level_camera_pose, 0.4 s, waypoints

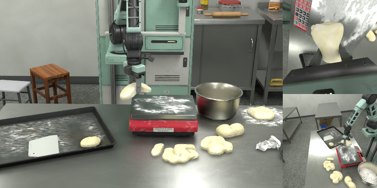R -33 670 1680, 0 100 0, 59 -1 -81, 51. Camera 1661, 0 38 92, 100 0 0
R492668670500600500559499419051

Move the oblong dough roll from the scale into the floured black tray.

R465670669500600500557500418050
